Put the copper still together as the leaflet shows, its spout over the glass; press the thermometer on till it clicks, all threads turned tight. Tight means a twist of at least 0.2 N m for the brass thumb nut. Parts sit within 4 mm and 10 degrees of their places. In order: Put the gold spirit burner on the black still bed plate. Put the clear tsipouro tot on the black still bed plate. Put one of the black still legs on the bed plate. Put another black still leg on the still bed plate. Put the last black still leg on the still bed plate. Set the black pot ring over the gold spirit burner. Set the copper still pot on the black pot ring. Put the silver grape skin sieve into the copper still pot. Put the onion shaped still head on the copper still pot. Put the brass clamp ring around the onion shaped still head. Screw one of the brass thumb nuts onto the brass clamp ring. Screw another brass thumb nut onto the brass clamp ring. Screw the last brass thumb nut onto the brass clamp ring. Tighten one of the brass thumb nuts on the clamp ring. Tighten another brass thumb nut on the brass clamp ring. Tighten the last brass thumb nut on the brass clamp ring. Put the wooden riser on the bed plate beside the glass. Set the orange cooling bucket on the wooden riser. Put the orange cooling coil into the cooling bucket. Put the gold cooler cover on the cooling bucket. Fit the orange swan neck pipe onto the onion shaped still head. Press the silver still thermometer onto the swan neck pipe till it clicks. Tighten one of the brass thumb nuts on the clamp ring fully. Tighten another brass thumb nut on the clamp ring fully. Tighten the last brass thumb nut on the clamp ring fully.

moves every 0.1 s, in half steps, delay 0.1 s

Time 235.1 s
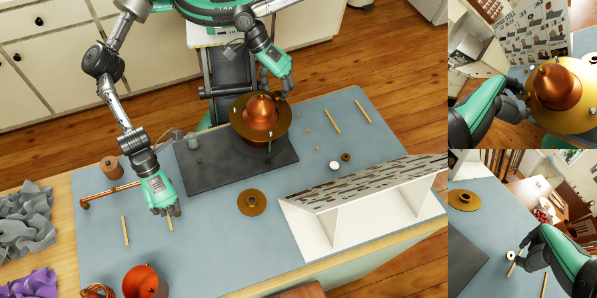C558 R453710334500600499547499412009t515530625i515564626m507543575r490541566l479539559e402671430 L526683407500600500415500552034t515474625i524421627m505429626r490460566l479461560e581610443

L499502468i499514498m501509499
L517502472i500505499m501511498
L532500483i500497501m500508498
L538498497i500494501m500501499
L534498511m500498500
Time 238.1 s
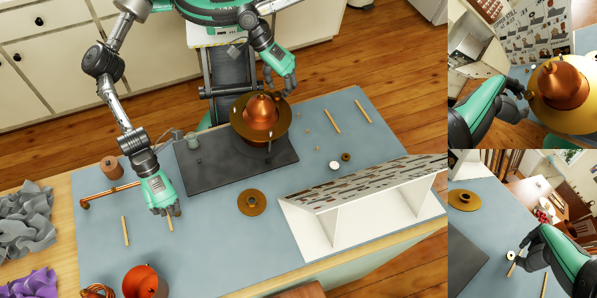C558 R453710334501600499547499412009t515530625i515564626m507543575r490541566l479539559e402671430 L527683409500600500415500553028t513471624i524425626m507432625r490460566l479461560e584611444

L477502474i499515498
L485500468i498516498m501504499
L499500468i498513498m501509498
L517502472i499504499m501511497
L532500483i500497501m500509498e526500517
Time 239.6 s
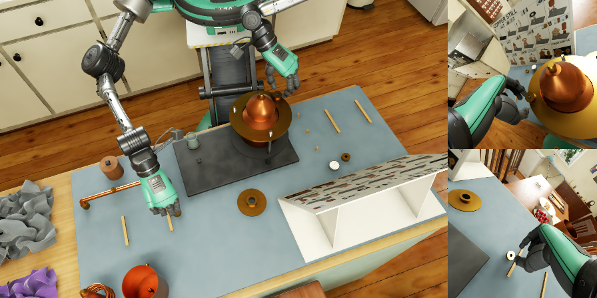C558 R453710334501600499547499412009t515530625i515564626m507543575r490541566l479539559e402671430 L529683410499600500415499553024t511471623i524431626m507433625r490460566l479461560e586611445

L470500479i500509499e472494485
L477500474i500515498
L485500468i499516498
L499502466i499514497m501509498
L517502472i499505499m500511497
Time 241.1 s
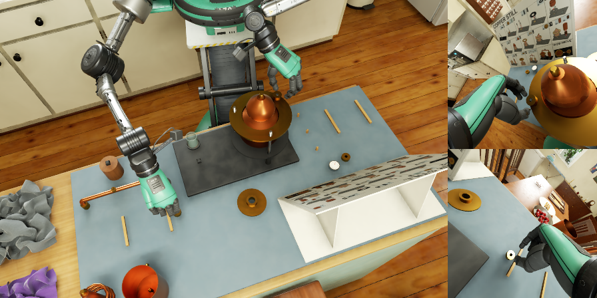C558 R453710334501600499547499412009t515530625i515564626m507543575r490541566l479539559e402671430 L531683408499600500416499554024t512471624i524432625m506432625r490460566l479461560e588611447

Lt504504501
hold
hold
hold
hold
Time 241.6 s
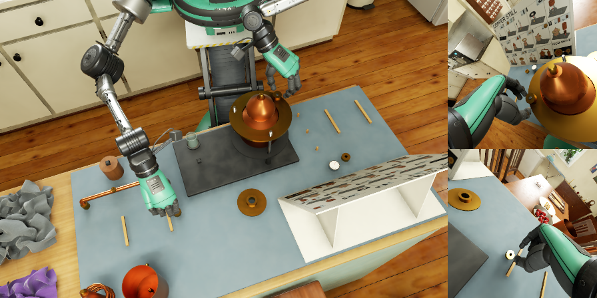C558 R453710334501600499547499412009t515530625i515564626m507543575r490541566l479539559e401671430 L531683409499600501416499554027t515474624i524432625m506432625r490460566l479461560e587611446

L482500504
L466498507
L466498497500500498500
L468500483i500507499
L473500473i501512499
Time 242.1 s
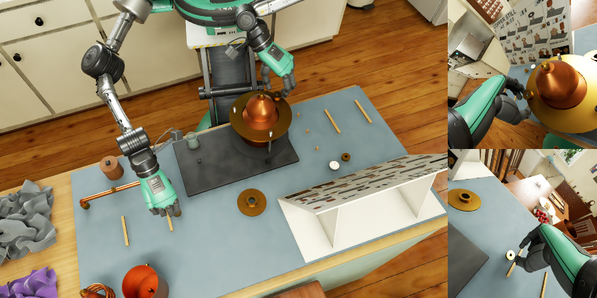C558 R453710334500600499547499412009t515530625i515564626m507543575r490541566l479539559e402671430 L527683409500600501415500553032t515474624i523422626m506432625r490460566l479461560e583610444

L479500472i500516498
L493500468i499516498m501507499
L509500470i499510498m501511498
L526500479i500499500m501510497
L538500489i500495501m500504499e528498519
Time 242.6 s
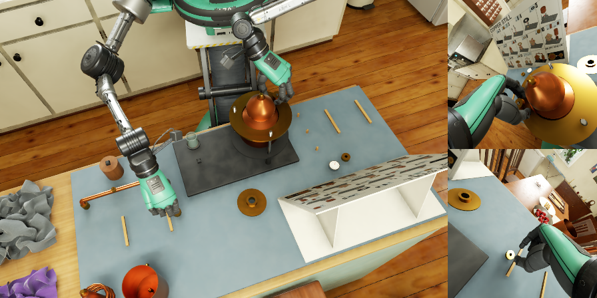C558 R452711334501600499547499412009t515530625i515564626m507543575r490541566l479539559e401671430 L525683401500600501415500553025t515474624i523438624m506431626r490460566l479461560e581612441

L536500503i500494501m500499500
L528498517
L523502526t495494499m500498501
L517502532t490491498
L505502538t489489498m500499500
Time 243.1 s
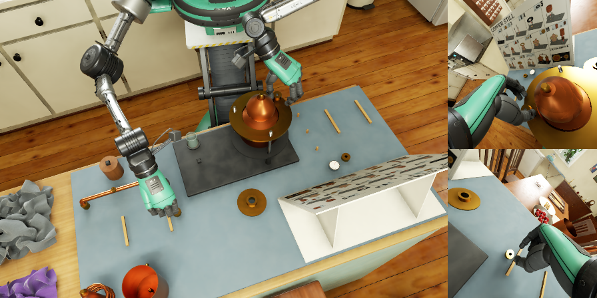C558 R452711334501600499547499412009t515530625i515564626m507543575r490541566l479539559e401671430 L531683402500600500416500554035t525482625i524432625m507433625r490460566l479461560e587611446

L491502536t488485497
L474500523t496492499
L462500511t500500501
L462500495t503504501
L468500483
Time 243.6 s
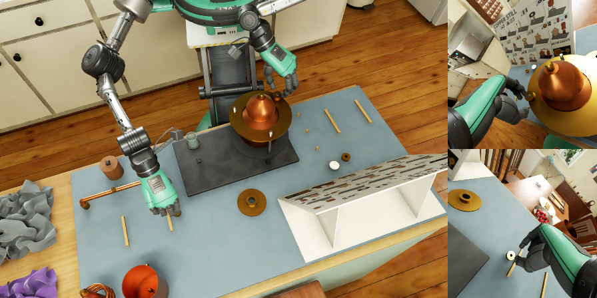C558 R453710334501600499547499412009t515530625i515564626m507543575r490541566l479539559e402671430 L528683410500600500415500553025t512470624i523428626m507432625r490460566l479461560e584611444

L474500475i501512499
L481500470i500516498e482496492
L491500466i499516497m501506499
L507500468i499510498m501510499
L526500479i500499500m500510498
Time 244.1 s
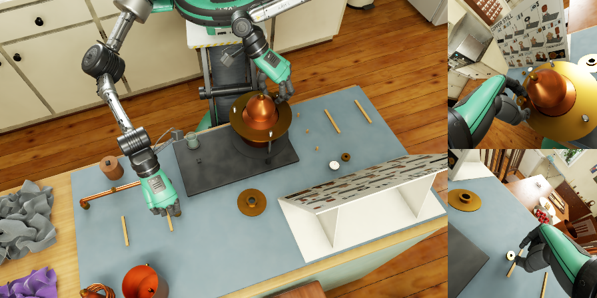C558 R453710334501600499547499412009t515530625i515564626m507543575r490541566l479539559e402671430 L524683403501600501415500553028t514474624i524435625m506426626r490460566l479461560e580610441

L538500489i500495501m500504499
L538500505i500494501m500499500
L530500517t500499500
L521502526t495494499
L517502534t490491499m500499500
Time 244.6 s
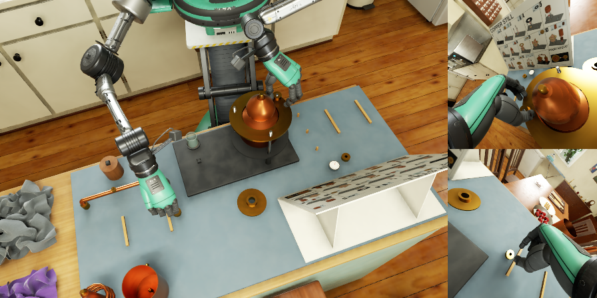C558 R452710334501600499547499412009t515530625i515564626m507543575r490541566l479539559e401671430 L531683401500600500416500554034t523482625i524433625m506433625r490460566l479461560e586612445

L505502538t489488499
L491502534t489485498
L474500523t496492498e476488488
L462500511t500501500
L462500495t503504501
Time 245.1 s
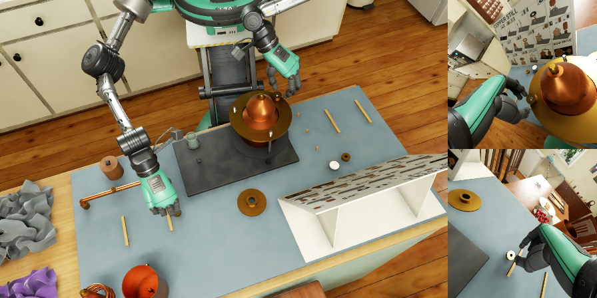C558 R453710334501600499547499412009t515530625i515564626m507543575r490541566l479539559e402671430 L530683409500600500415500553023t512470624i524432625m506432625r490460566l479461560e586611445

L466500483
L472500475i500512499
L481500470i500516498
L493502468i499516498
L509502470i499510498m501510498
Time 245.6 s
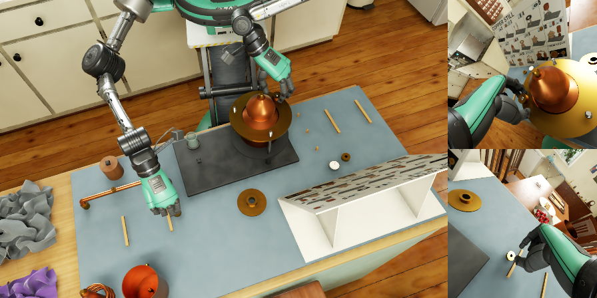C558 R454710334500600499547499412009t515530625i515564626m507543575r490541566l479539559e402671430 L525683405501600501415500553032t515474625i524429626m505424627r490460566l479461560e580611441

L526500477i500499500m500510498
L538498489i500495501m500504499
L536498505m500499500
L530500517i500497501e524496520
L521502526t495494499
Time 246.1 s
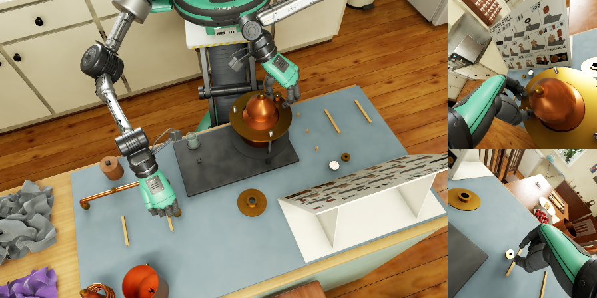C558 R452710334501600499547499412009t515530625i515564626m507543575r490541566l479539559e401671430 L530683400500600501416500554031t519479625i524434625m506434625r490460566l479461560e585612444

L515502532t490491498i500499500
L505502538t489489498
L493502536t488486497
L474500523t495492498
L462500511t500500501
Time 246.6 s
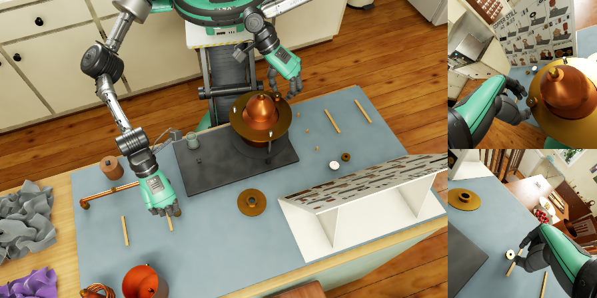C558 R453710334501600499547499412009t515530625i515564626m507543575r490541566l479539559e401671430 L531683408500600500415500553026t514473624i524432625m506432625r490460566l479461560e587611446

L462500495t503503501
L468500483i500505499
L474500475t502502500i501512498
L481500470i500516498
L491500466i499516497e494496498
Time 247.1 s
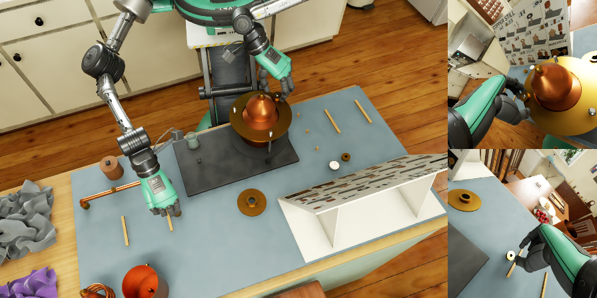C558 R454710334500600499547499412009t515530625i515564626m507543575r490541566l479539559e402671430 L525683407501600501415500552033t514473624i525423626m505428626r490460566l479461560e581611442

L507500468i499511498m501509498
L524500476i500501500m501509498
L536500489i500495501m500504499
L538498505m500499500
L530498517i500496501m500498501
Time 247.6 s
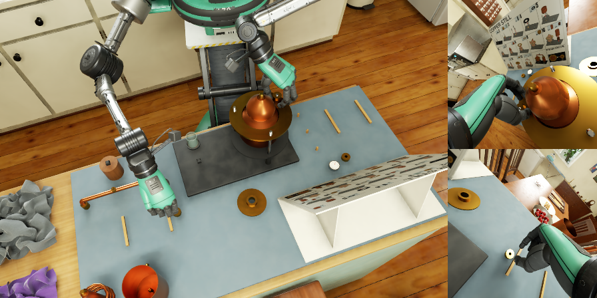C558 R452711334501600499547499412009t515530625i515564626m507543575r490541566l479539559e401671430 L528684400500600501416500554025t515475624i524436624m507434625r490460566l479461560e583611443

L521502526
L517502532t490491499
L505502538t489490499
L495502538t487487499
L494500522t491488498
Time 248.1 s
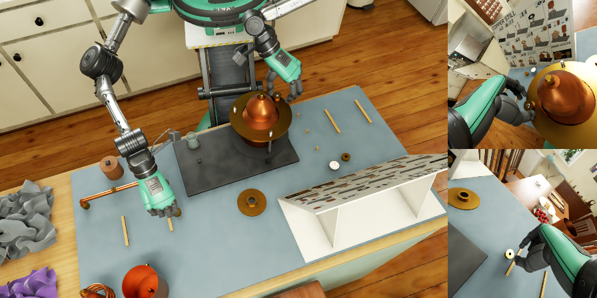C558 R452711334501600499547499412009t515530625i515564626m507543575r490541566l479539559e401671430 L531684406500600501415500553032t518479625i524432625m507432626r490460566l479461560e588612446

Lt498499500
L494500500t502503500
hold
Lt502503500
L502498502
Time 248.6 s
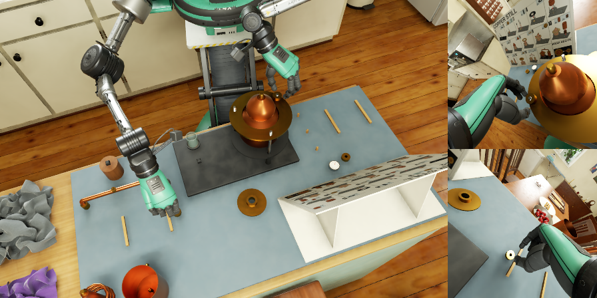C558 R453711334501600499547499412009t515530625i515564626m507543575r490541566l479539559e402671430 L530684409500600501416500554026t514473624i524432625m507432626r490460566l479461560e587611446

hold
hold
L500490498
L504478496500502500500t501503500i500497500m500497500
L518468488500508500500t501507500i500492500m500492500
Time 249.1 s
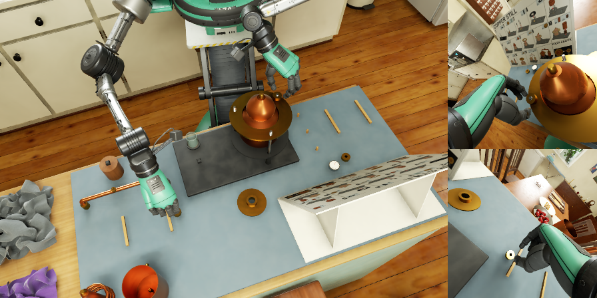C558 R453710334501600499547499412009t515530625i515564626m507543575r490541566l479539559e401671430 L531683409500600501416500554027t514474624i524432625m507432626r490460566l479461560e587611446

L536466479500514500500i500493500m500493500e535492537
L557476465500522500500
L573490453500528500500t500502500
L579510448498532500500
L579528448498534500500
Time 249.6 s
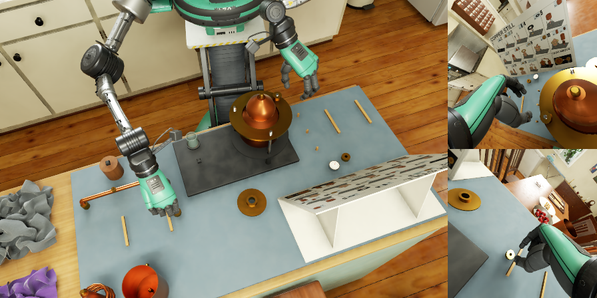C558 R453710334501600499547499412009t515530625i515564626m507543575r490541566l479539559e401671430 L542676401500600501425499567041t515481624i524425626m507425626r490460566l479461560e598612456

L573548453500536500500e549544549
L567564457500536500500
L563572459498536500500
L563578459498534500500e529560531
L563580461498534500500
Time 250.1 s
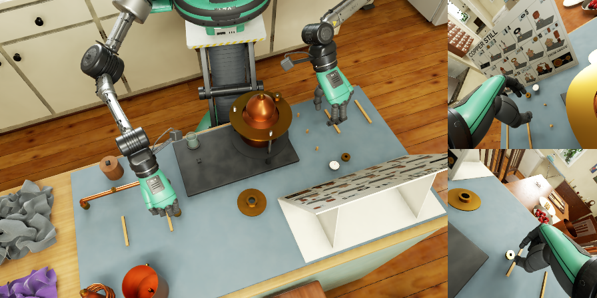C558 R453710334501600499547499412009t515530625i515564626m507543575r490541566l479539559e401671430 L562690388500600501452499588042t515481624i524425626m507425626r490460566l479461560e611625468

L561580461498534500500
L557574463498534500500e512540512
L551564467500530502500
L537548475500520502500
L522528484498512500500
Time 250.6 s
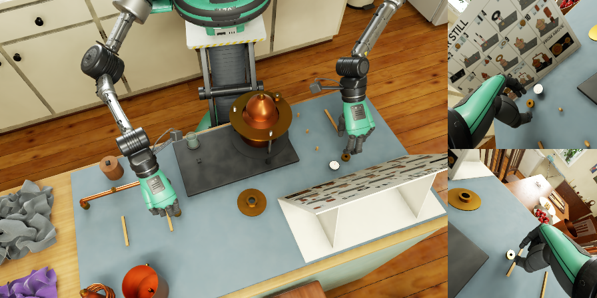C558 R453711334501600499547499412009t515530625i515564626m507543575r490541566l479539559e401671430 L578710378500600502481499598042t515481624i524425626m507425626r490460566l479461560e614637473

L510514494498506500500
hold
hold
hold
hold
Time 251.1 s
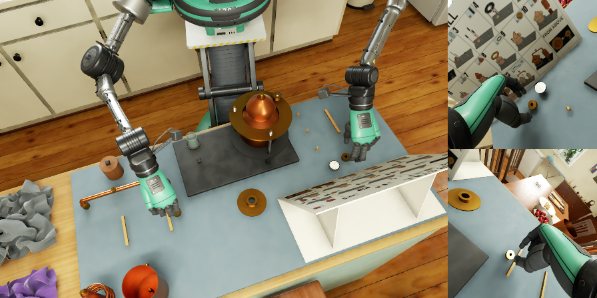C558 R453710334501600499547499412009t515530625i515564626m507543575r490541566l479539559e401671430 L581714376500600501487499599042t515481624i524425626m507425626r490460566l479461560e614638472

L500500500
hold
L500502500
hold
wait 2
L498510502
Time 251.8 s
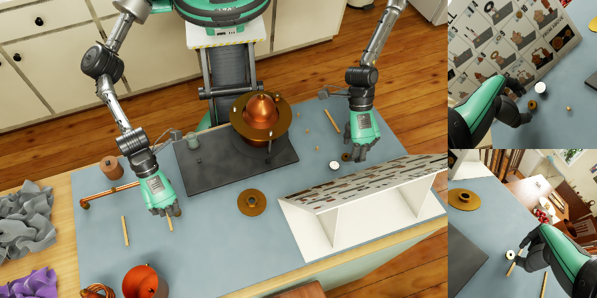C558 R453710334501600499547499412009t515530625i515564626m507543575r490541566l479539559e401671430 L581714376500600501487499599042t515481624i524425626m507425626r490460566l479461560e614638472

L498524502498500500500
L498538500
L498544500
L500534500
L500520500
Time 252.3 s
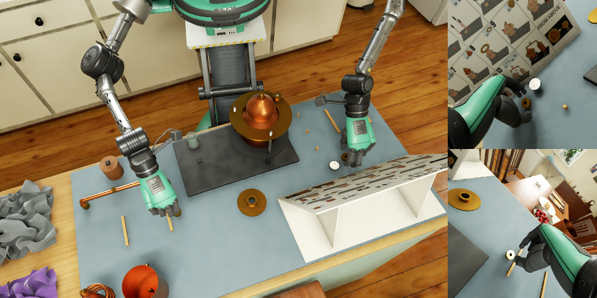C558 R453710334501600499547499412009t515530625i515564626m507543575r490541566l479539559e401671430 L580723376500600500487500599042t515481624i524425626m507425626r490460566l479461560e614640470

hold
hold
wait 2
L502500500t500497500i500503500m500503500
Lt500495500i500505500m500506500
L500500502500500498500i500505500
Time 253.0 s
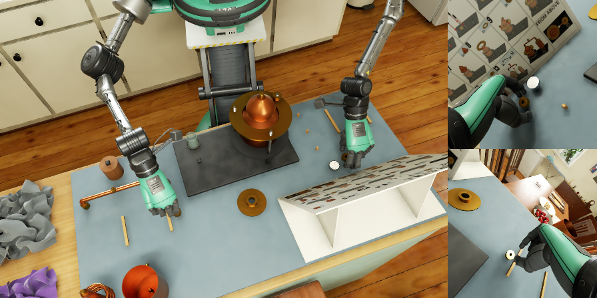C558 R453710334501600499547499412009t515530625i515564626m507543575r490541566l479539559e401671430 L580725376500600500487500599041t515481624i524425626m507425626r490460566l479461560e613641469

Lt500496500i500506500m500506500
Lt500496500i500506500m500506500
Li500506500m500506500
Lt500496500i500506500m500506500
Lt500496500i500506500m500506500
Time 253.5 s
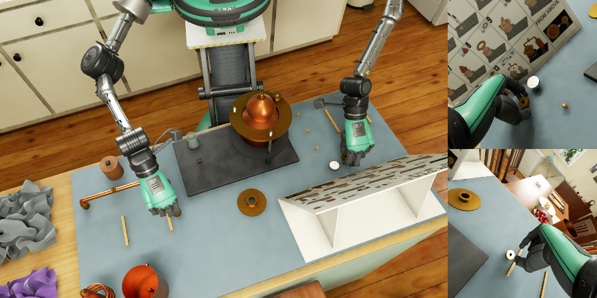C558 R453710334501600499547499412009t515530625i515564626m507543575r490541566l479539559e401671430 L580725376501600500487500599025t515474624i524435626m507435626r490460566l479461560e613641469

Lt500496500i500506500m500503500
Lt500495499i499503499m500503498
Lt501484495i498507497m499507496r500500498l500499498
Lt503473491i498511495m499512494r500500497l501500497
Lt503472489i498513495m499513494l501500497
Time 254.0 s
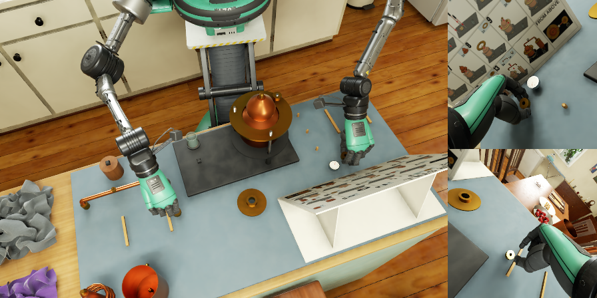C558 R453710334501600499547499412009t515530625i515564626m507543575r490541566l479539559e401671430 L580725376501600500487500599019t515473624i524439626m506439625r490460566l479461559e613641469

Lt503472490i498515495m499514494r500500497l501499497
Lr500500497l501500497
Lr500500497l500500498
Li497514495r500500497l500500498
hold
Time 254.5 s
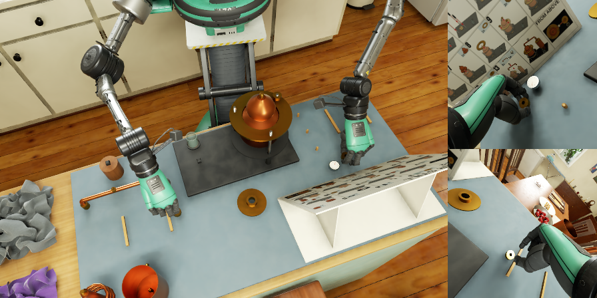C558 R453710334501600499547499412009t515530625i515564626m507543575r490541566l479539559e401671430 L580725376501600500487500599017t515471624i525440625m505439625r490460560l479461554e613641469

L500498500r500499497l500499498
L500492500
L498482500
L492466500500506500500r499499499l500499499
L486452500500512500500
L474442499500518500500e502478506
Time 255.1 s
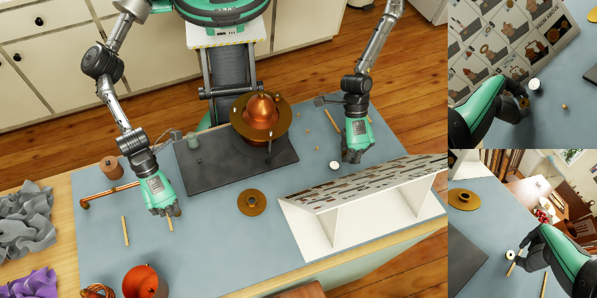C558 R453710334501600499547499412009t515530625i515564626m507543575r490541566l479539559e401671430 L580721376501600500488500599017t515471624i524440625m505439625r490459557l479459552e614640470

L462438499500526500500t502473490r500499499l500499499
L454434497500534500500
L450434499502536500500
L448432499502536500500
L450432499500536500500
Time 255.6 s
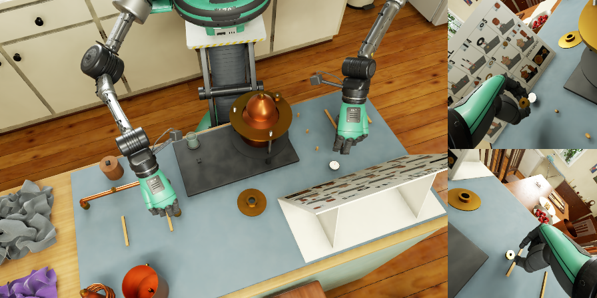C558 R453710334501600499547499412009t515530625i515564626m507543575r490541566l479539559e401671430 L569704376501600500514500599017t515471624i524440625m505439625r490458556l478458551e614635471

L450432497500536502500
L450434497502536502500e488478482
L450432499502536500500e486474480
L448432499500536500500e484476478
L446440499500536500500e483482474
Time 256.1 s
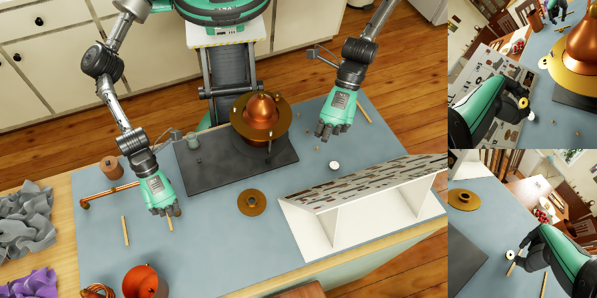C558 R453710334501600499547499412009t515530625i515564626m507543575r490541566l479539559e401671430 L556685375501600500546500589017t515471624i524440625m505439625r490458556l478458551e611629468

L444444497500536500500e479484468
L438458497500536500500e475484463
L432474499500536500500
L426488499500536500500
L424498496500534502500
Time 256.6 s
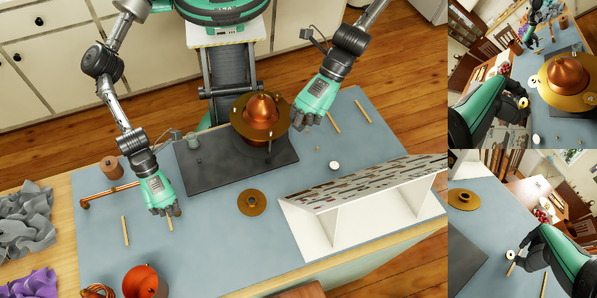C558 R453710334501600499547499412009t515530625i515564626m507543575r490541566l479539559e401671430 L539673374501600500573499568017t515471624i524440625m505439625r490458556l478458551e605625458

L430506497500530502500
L444512499500524500500e471498467
L464512501500516500500e480498480
L482510502
L494508502500502500500
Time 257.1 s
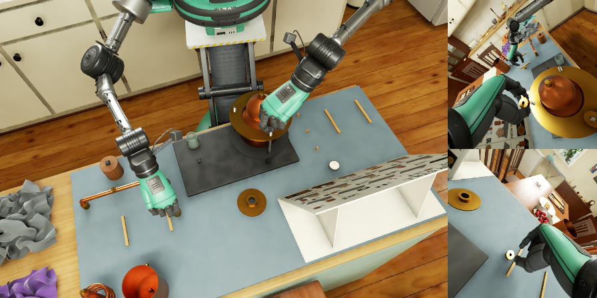C558 R453710334501600499547499412009t515530625i515564626m507543575r490541566l479539559e401671430 L523674373501600500588499547017t515471624i524440625m505439625r490458556l478458551e597625448

hold
hold
Lt501473489i497515494r500499500
hold
hold
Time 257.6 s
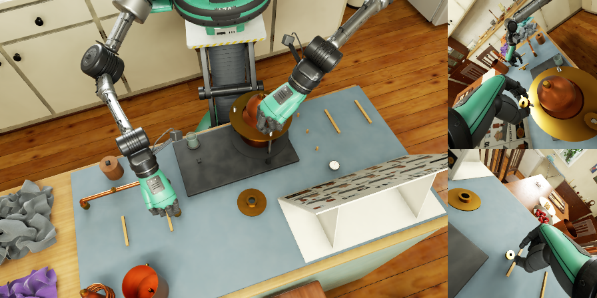C558 R453710334501600499547499412009t515530625i515564626m507543575r490541566l479539559e401671430 L522676373501600500589499546017t515471624i524440625m505439625r490458556l478458551e596625448

L500502500502500502500
L500506500506500502500
L498510498506500502500
L498514498504500502500
L498516500
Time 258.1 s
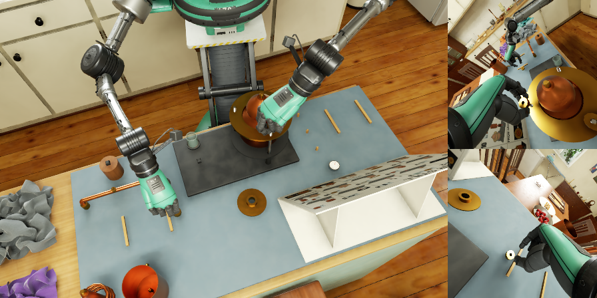C558 R453710334501600499547499412009t515530625i515564626m507543575r490541566l479539559e401671430 L522677373500600503589499546017t514471624i524440625m505439625r490457556l478458551e596626447

L500514502
L500514502
L500516502
L500514502
L500508500
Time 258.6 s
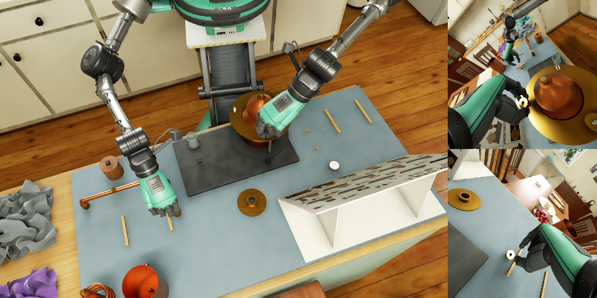C558 R453710334501600499547499412009t515530625i515564626m507543575r490541566l479539559e401671430 L521681373499600503589499546017t514471624i524440625m505439625r490457556l478458551e596628446

Lt504473490m501514494
hold
L500500502
hold
Lt503479494i497511496m499510496
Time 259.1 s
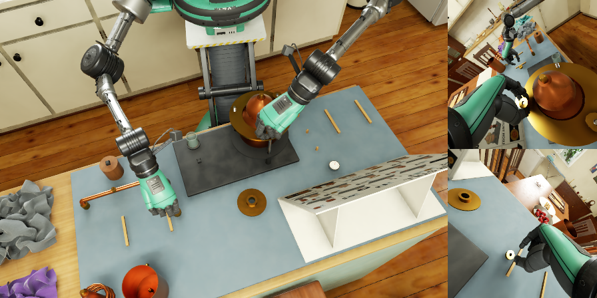C558 R453711334501600499547499412009t515530625i515564626m507543575r490541566l479539559e401671430 L521683373499600503589499546017t514471624i525440625m507438626r490457556l478458551e596629446

Lt501493499i499504499m500504499
Lt500501500i500499500m500499500
Li500499500
Lt500501500i500498500m500498500
Lt500502500i500498500m500498500
